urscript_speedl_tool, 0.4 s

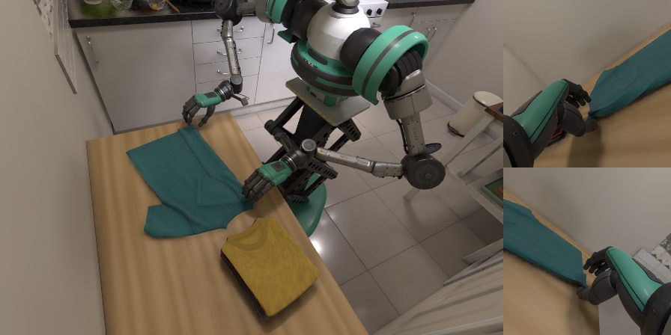R -146 667 766, -44 83 -35, -68 -56 -48, 40, tips 15 19 124, 21 74 126, 4 74 125, -13 75 122, -28 77 109. L 72 668 461, -46 82 -34, 66 57 48, 39, tips 14 -20 124, 21 -74 126, 4 -74 125, -13 -75 122, -28 -76 109. Base. Camera 1485, 8 76 64, 99 -11 0

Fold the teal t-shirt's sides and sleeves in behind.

speedl(in_tool([-0.001, -0.011, -0.027, 0.10, -0.03, 0.01]), a=5) # right
rq_move(134) # right
set_thumb([0.000, -0.006, 0.000]) # right
set_index([0.000, 0.007, 0.000]) # right
set_middle([0.000, 0.005, 0.000]) # right
set_ring([0.000, 0.005, 0.000]) # right
set_little([0.000, 0.007, 0.000]) # right
speedl(in_tool([-0.001, 0.010, -0.026, -0.10, 0.00, 0.02]), a=5) # left
rq_move(137) # left
set_thumb([0.002, 0.005, 0.000]) # left
set_index([0.000, -0.003, 0.000]) # left
set_middle([0.000, -0.004, 0.000]) # left
set_ring([0.000, -0.004, 0.000]) # left
set_little([0.000, -0.003, 0.000]) # left
set_base([0.000, 0.000, 0.000])
